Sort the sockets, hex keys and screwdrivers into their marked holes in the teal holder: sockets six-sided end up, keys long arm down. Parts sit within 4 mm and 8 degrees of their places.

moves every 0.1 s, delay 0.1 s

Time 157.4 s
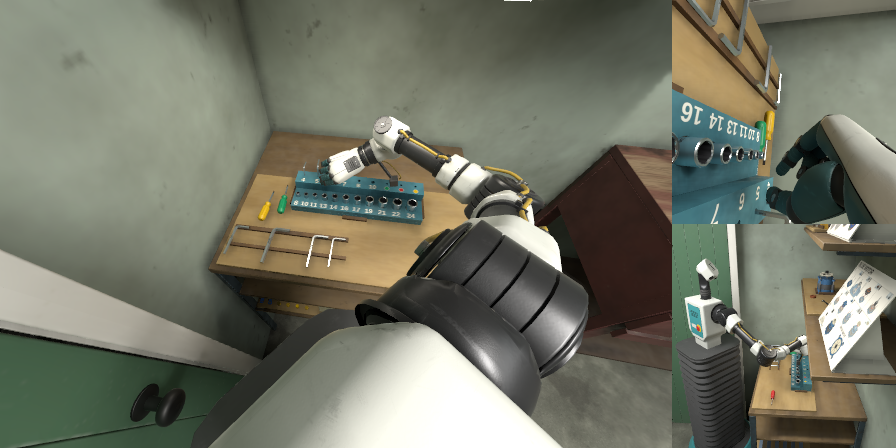C556 R492642380444573540431486429005t515533625i516561626m506543574r490540566l479539560e580590317 E457555

R500498479486511491500
R499498480486511491500
R499498480486510492500
R499499480486510492500
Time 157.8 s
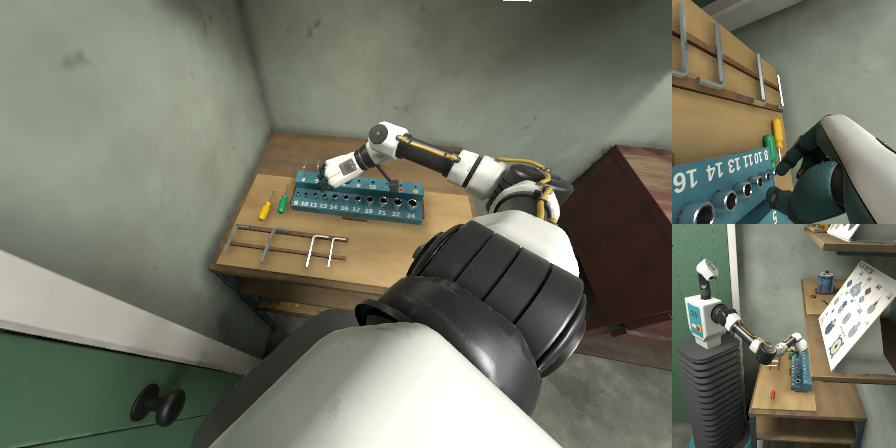C556 R493642373458585533421483442005t515533625i516561626m506543574r490540566l478539560e584585317 E457555

R498500480486511491500
R498500480486511491500
R498500480485511491500
R498501481485510492500
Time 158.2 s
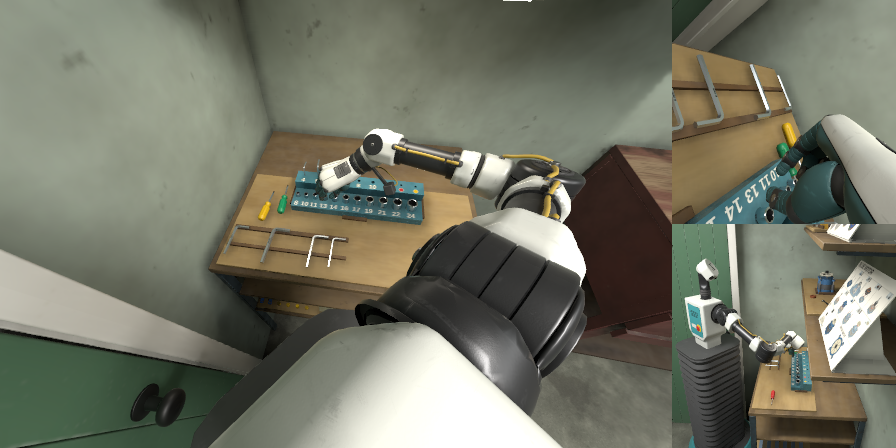C556 R494642364473594520411484458005t515533625i516561626m506543574r490540566l478539560e586582316 E457555

R498501482486510492500
R498501482486511491500
R498501481486511491500
R498502481486510492500
